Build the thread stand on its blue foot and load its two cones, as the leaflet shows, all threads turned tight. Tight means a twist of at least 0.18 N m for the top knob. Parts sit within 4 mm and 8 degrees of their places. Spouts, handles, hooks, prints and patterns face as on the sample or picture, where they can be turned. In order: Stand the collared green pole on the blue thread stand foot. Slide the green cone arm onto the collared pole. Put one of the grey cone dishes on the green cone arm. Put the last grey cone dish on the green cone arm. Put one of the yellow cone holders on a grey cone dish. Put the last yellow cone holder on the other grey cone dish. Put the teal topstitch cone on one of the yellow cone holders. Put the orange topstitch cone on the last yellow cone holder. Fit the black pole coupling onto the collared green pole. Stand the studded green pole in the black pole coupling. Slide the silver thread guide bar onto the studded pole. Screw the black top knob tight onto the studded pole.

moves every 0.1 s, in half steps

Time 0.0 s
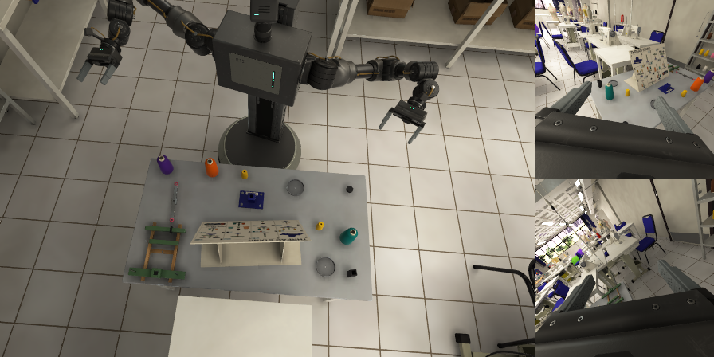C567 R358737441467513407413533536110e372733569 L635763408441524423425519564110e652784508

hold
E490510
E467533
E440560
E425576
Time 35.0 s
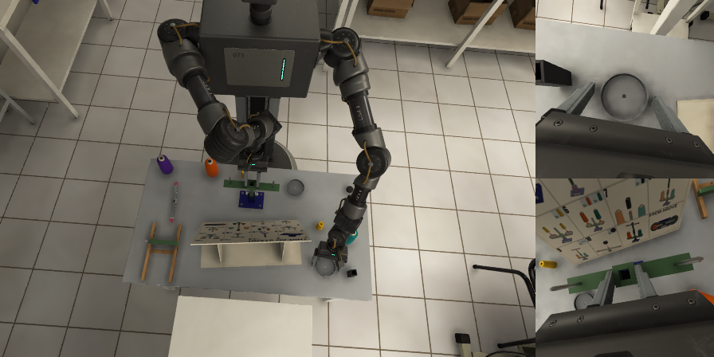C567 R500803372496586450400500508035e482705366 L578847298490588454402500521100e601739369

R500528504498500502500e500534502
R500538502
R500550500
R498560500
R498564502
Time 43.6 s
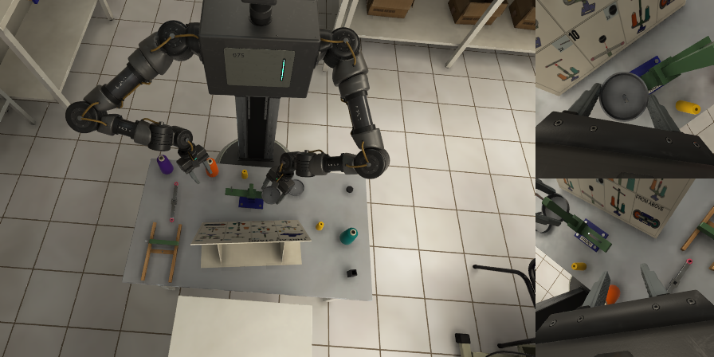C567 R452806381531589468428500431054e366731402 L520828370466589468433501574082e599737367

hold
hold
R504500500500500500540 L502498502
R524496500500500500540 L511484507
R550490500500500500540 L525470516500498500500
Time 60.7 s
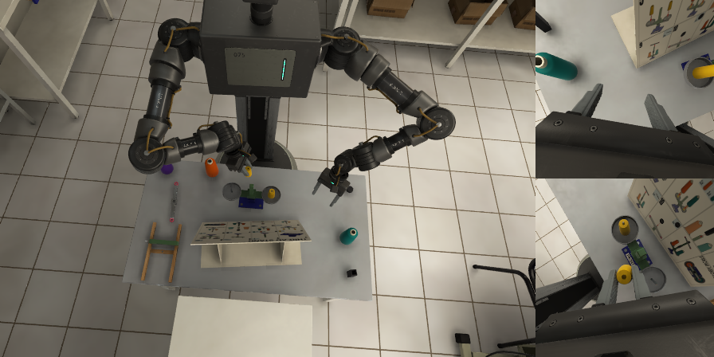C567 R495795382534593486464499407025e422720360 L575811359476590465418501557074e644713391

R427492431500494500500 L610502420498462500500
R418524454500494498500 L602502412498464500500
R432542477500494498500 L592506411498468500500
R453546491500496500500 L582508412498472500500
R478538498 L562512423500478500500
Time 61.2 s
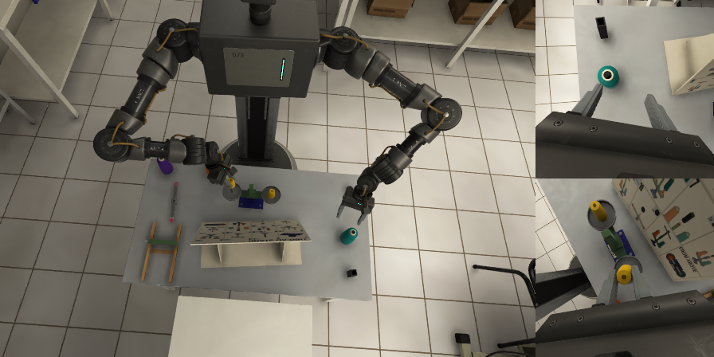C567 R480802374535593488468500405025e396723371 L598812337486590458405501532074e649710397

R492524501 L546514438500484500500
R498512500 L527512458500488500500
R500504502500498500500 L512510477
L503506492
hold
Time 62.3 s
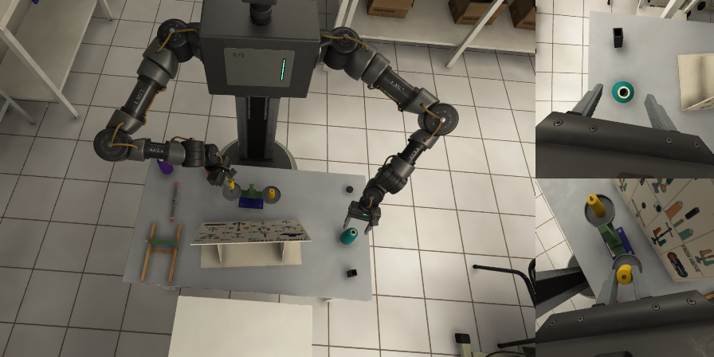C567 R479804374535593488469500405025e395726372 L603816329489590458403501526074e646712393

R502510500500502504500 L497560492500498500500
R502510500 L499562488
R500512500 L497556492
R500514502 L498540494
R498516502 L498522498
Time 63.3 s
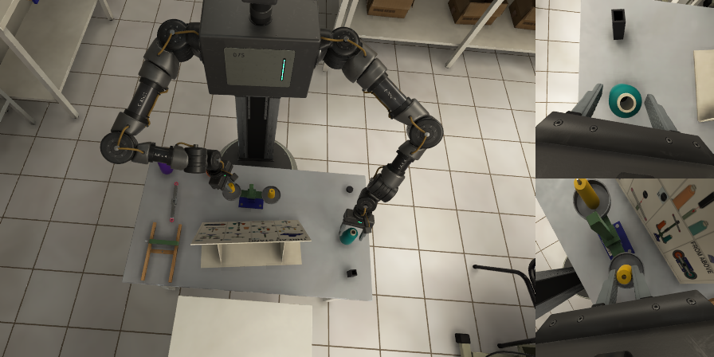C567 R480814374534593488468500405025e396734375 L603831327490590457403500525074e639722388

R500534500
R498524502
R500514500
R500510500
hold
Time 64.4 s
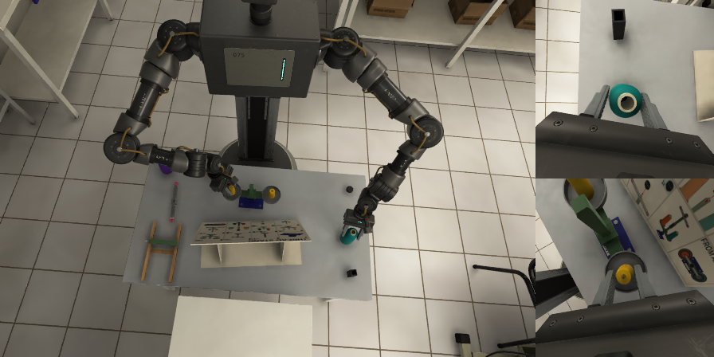C567 R479821374534593488468500405041e396738378 L603831327489590457403500525050e639722389

hold
hold
R496490502 L498486502500502500500
R490472505 L494464502500506500500
R477452514500502500500 L480436505500512500500
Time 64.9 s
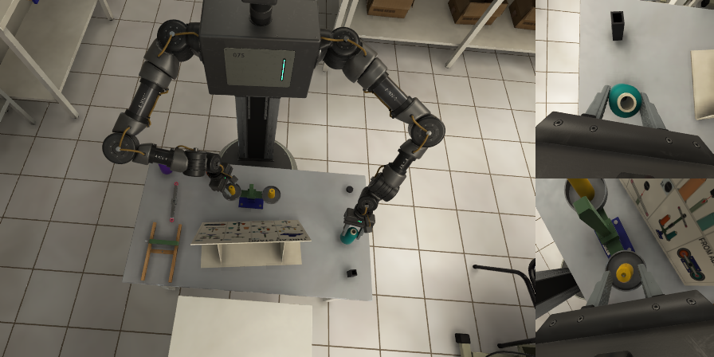C567 R479819374534593488468499405046e395736377 L603828327488590458404500526050e641720389

R466440529500506500500e468458498 L461416513498516500500
R452444550500508500500e457460509 L440404523500520500500
R441460573500510500500e448478526 L420404530500524500500
R432480587500512500500e439498547 L404410535500528500500
R433496591500512500500e432514561 L393420538500530500500
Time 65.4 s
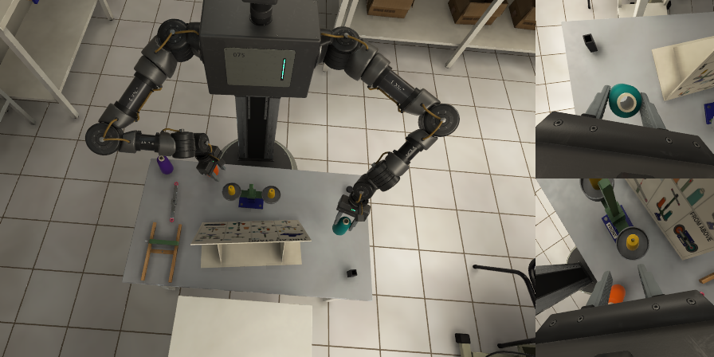C567 R467808388533593485461499408046e383730382 L587806333481590460410500543050e644708390

R436508587502512500528 L387428541500530500500e471460460
R444520580502510500500 L383434543500530500500
R457528563500508500500 L383442543500532500500
R469532546500506500500 L377448543502532500500
R484526525500504500500 L375452545502532500500e423470432
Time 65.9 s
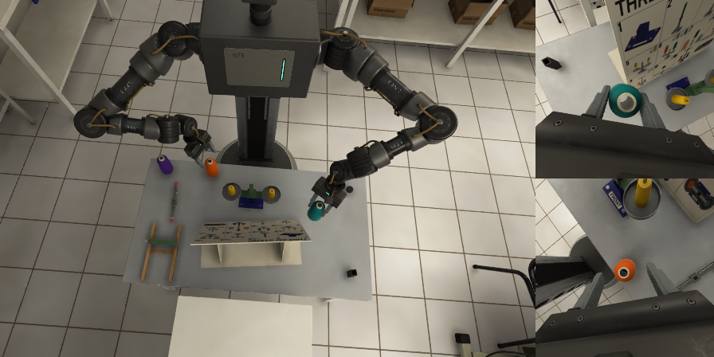C567 R454813406532593483454500411074e368737404 L558790344471590466425500566050e633700378

R493518509 L377458545500532500500e413468432
R498510502 L377462545500532500500e403470435
R502504500 L375468545500532502500e397478440
L371470548500532502500e385480442
R500500500 L373476550500532500500e376480449
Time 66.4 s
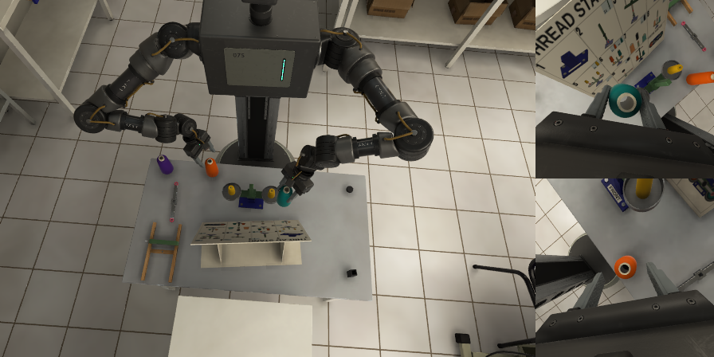C567 R453815407532593483453500412074e366739408 L526781355463589475446500584050e608693362

L371482550500532500500e370482458
L373488548500530500500
L373498548500528500500
L373508550500528502500
L383524547500526502500
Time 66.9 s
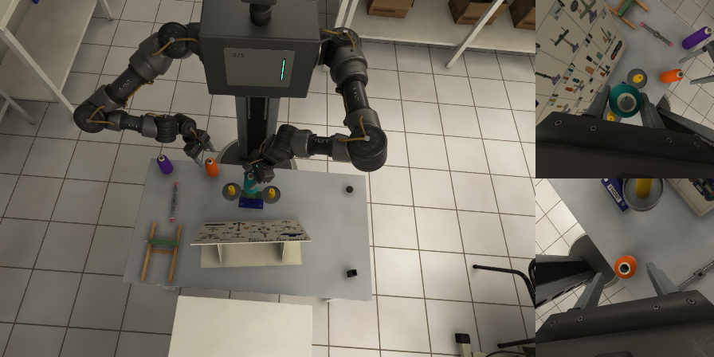C567 R453815407532593483453500412074e366739409 L494780368458590486469501595050e575692354

L399538540500522502500
L426548530500518500500e426544504
L457550517500514500500e456540505
L481540507500508500500
L496526502500504502500
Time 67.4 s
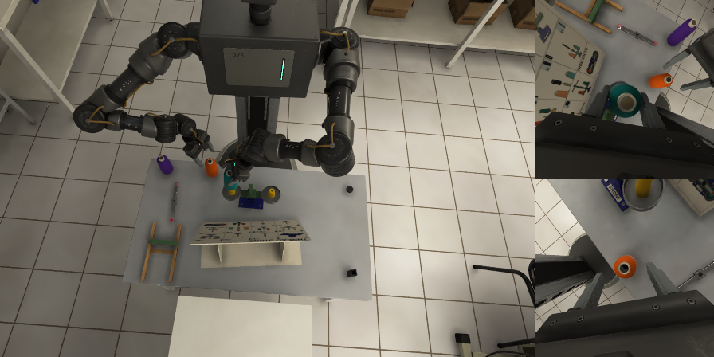C567 R453815407532593483453500412074e366739409 L477790374457590493484500599050e559702354

L500512500
L502504500
hold
hold
hold
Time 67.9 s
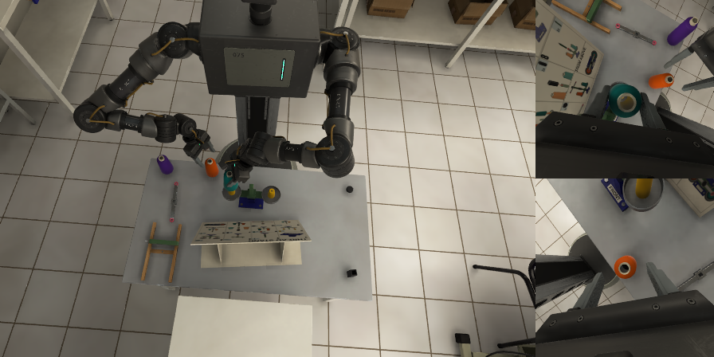C567 R453815407532593483453500412074e366739409 L477792374456589493484500599050e559704354

hold
R504520500 L500506500500500498500
R508540497 L498512498
R508558497 L498516500502502498500
R510560495 L498516500
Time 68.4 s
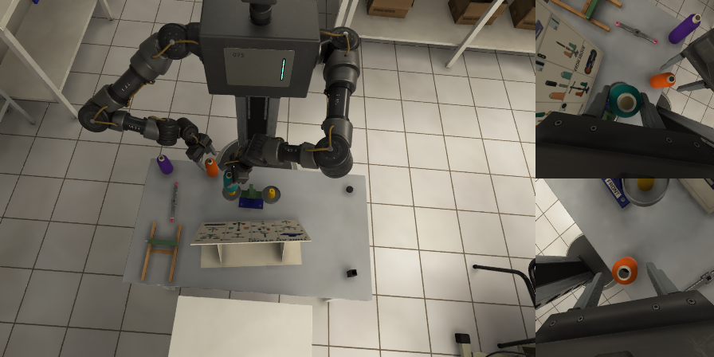C567 R454824406531593483453500412074e367743412 L477794374457590494485500599050e558705355

R510552497 L500520500
R508538497 L502524500
R504522500 L502534500
R502512500 L502542500
L500546500
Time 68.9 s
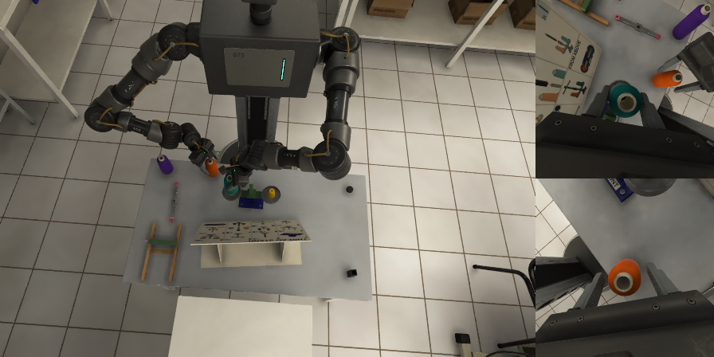C567 R456831406532593483453500412074e368749416 L477803374457590494485499599050e559712355

L500544500
L500536500
L500524502
L502516500
L502510500
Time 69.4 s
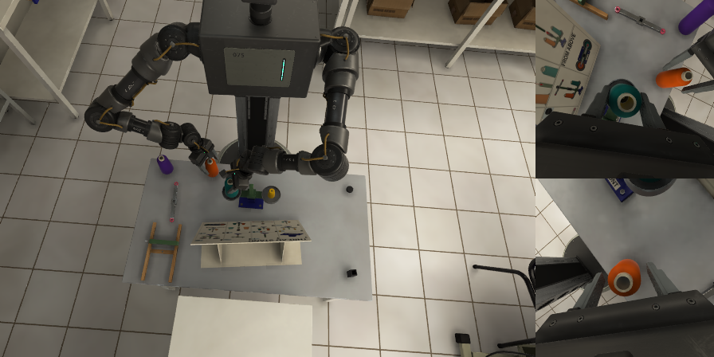C567 R456831406532593483453500412074e369749416 L477810374457590494485500599050e559719357

hold
hold
R500500500500500500469 L500500502500500500524
hold
hold
L500500500
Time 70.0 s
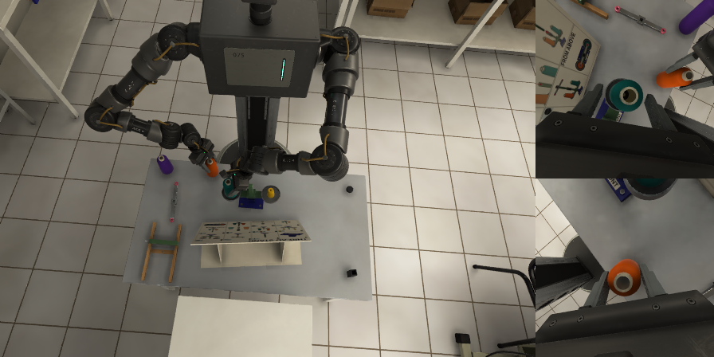C567 R456831406532593483453500412050e368749416 L477810374457590494485500599074e559719357

hold
hold
R502496500 L502496500
R506478500 L510478501
R514456501 L524460500
R533434506e531484426 L554456500
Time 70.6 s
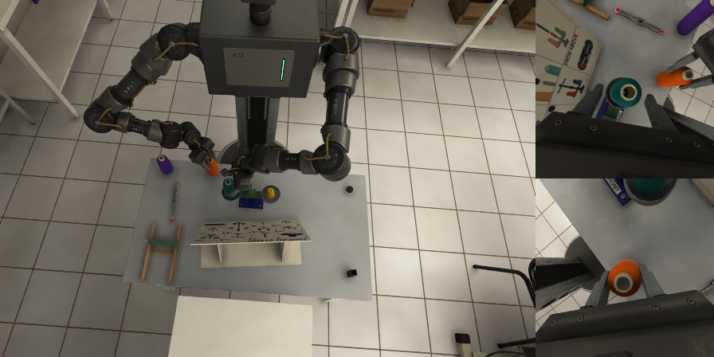C567 R457827406532593483453500412049e369748414 L479806374457590494485500599074e561716356

R553424506502502500500 L582468498
R566428501 L592484493e582474496
R568440495 L589496487e586482500
R566450493 L585502486e587490506
R567456489e744386329 L583504484500498498500e589498509
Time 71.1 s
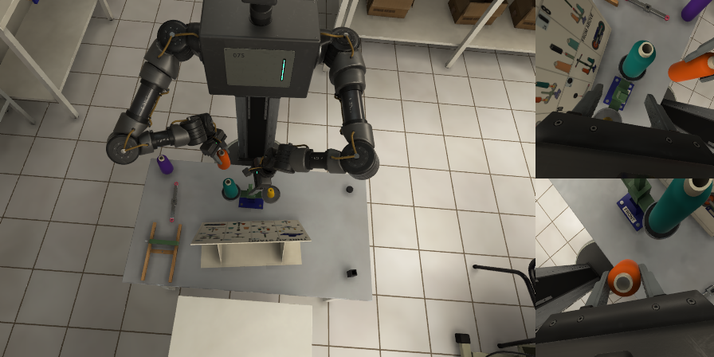C567 R472811406533593483452501412049e400738375 L499802372457590494485499599074e581710355

R569458485e753358373 L583504480500494498500e589500515
R573458481498500502500e735358422 L586506475500490500500e594500521
R584456472e688372466 L600508464498480502500e605498530
R597456461 L611512454498470500500
R602456446500502500500 L614514443498462500500
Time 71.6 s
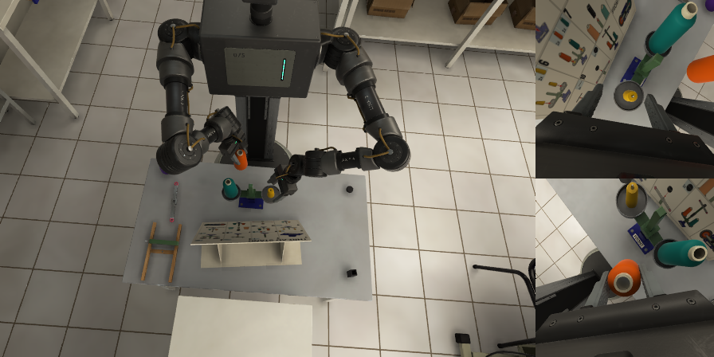C567 R492800400532593483452500412049e451707357 L523804364458590487472500596074e606710362

R602460436 L614514437498458500470
R597466427 L613516431498454500500
R588472419e500462498 L609516428498452500500
R576478416e496472498 L609518424498452502500
R562486417500502498500e496484498 L606518420498452502500
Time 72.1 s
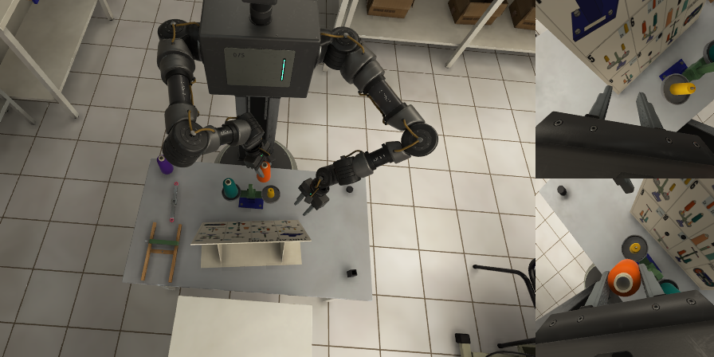C567 R515792382531593483451500413049e455694357 L551808347465589471437501578044e628711375

R545496432 L604520416498450500500
R528502448 L600520412498450500500e524502520
R514504469 L596522411498450500500e511506511
R505506486 L594524411498450500500e500508502
L591526407498450500500
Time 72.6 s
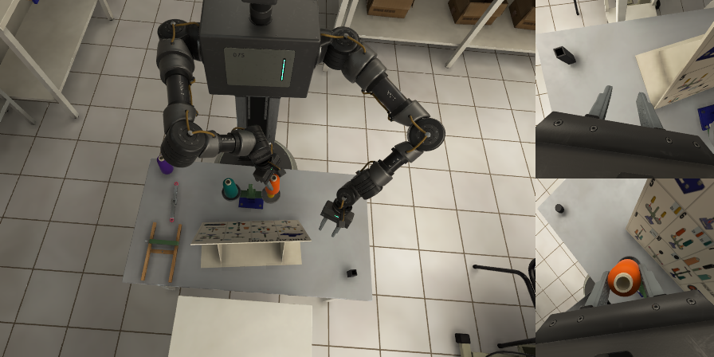C567 R522792370532593482451500413049e454694357 L577814325480589458410501544044e633713379

L589526405498452500500
L585530403498454500500
L579534404496456500500
L569538409498462500500
L556538418498468500500
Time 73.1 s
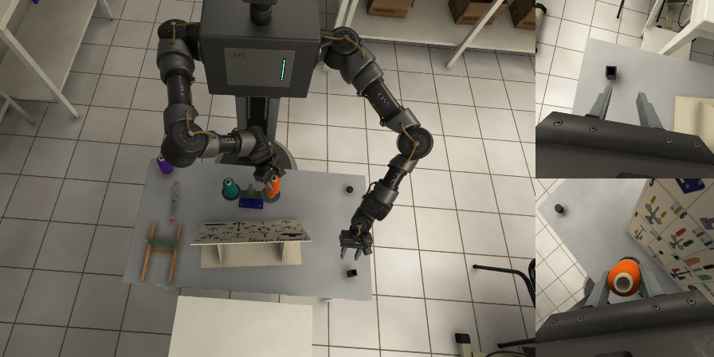C567 R522793370532593482451500413049e454695357 L598822301497588452400500507044e626720375

L538536439498474500500
L523534458498482498500
L510524477498490498500
L501514490
L498506498500498500500
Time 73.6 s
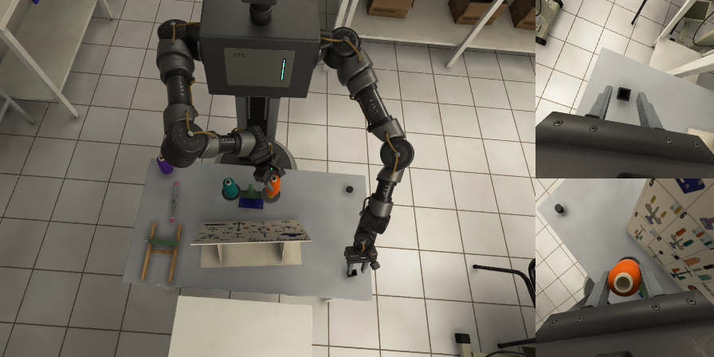C567 R522793370532593482451500413049e454695357 L604829291504587452400500493044e616728371

hold
hold
hold
hold
R494502500500500496500 L500514498
R488504503498500494500 L500532496
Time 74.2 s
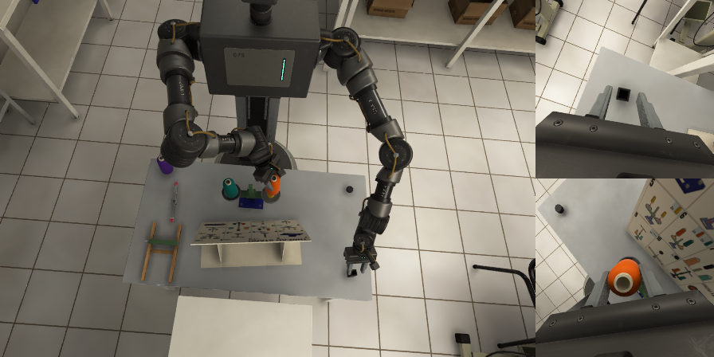C567 R522793370533593482451501413049e453695357 L604830291504587452400500492044e614729371

R486506501498500494500 L500546496
R490508501498500496500 L498546494
R496514500 L500540496
R500524502500500498500 L502530498500502500500
R502534500 L502518498
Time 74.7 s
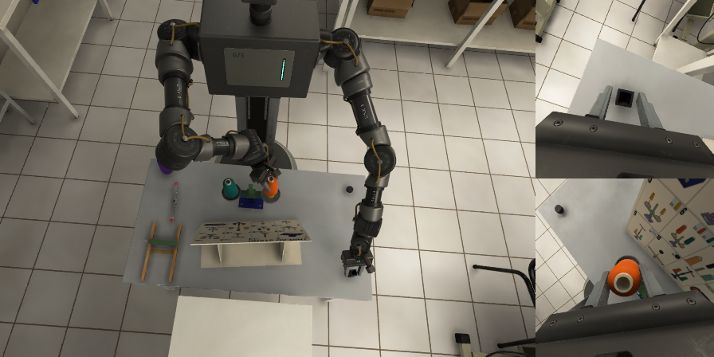C567 R520795370535592481451501413049e450699356 L604840290504588452400500493044e606738371

R502542500 L500508498
R502546500
R502544500
R502536500
R500524500
